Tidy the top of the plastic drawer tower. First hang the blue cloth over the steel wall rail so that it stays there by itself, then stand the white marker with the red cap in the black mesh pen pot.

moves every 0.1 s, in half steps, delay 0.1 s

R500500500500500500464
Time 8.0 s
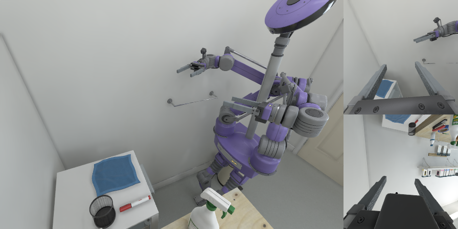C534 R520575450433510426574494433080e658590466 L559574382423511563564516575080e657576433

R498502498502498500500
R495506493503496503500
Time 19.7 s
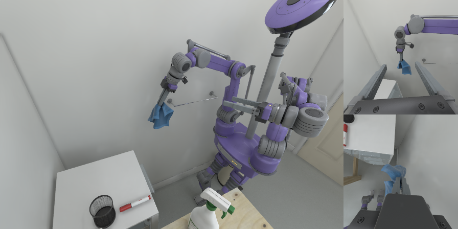C534 R493611436463592508459475588004e601574483 L559574382423511563564516575080e657576433

R560458581511500498500
R559458583511500498500
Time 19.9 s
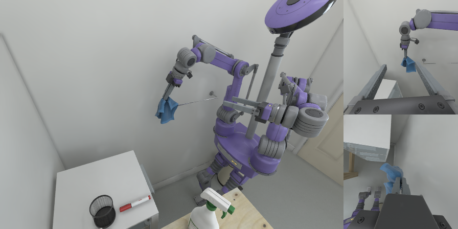C534 R500606445463592512459473587004e608573487 L559574382423511563564516575080e657576433

R557460583513502499500
R557464583513502499500
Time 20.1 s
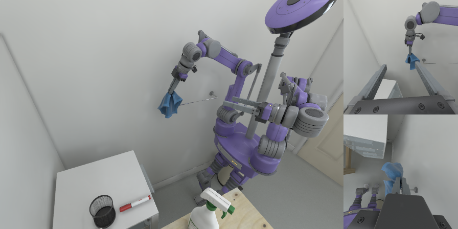C534 R505603452464592514459470586004e611573489 L559574382423511563564516575080e657576433

R559468583511500496500
R560474587511500496500
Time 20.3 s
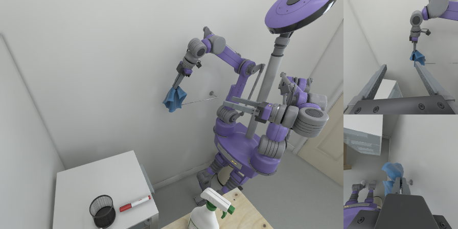C534 R513598463465592519458467585004e620574493 L559574382423511563564516575080e657576433

R560482589511502498500
R560490589510502500500
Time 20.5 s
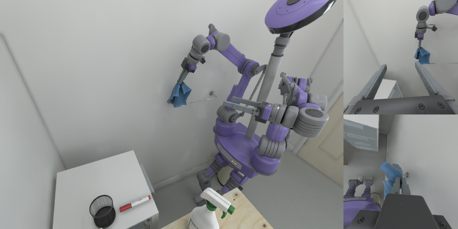C534 R520596473466591522459464584004e628575494 L559574382423511563564516575080e657576433

R560498589511500498500
R558504589511500498500
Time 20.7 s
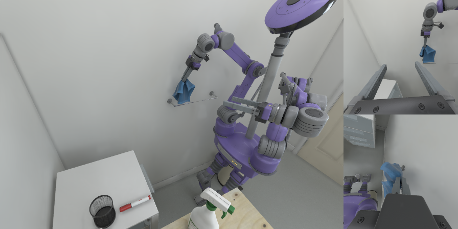C534 R526595483466591525458462582004e636577493 L559574382423511563564516575080e657576433

R551510583508502500500
R545512574506502499500
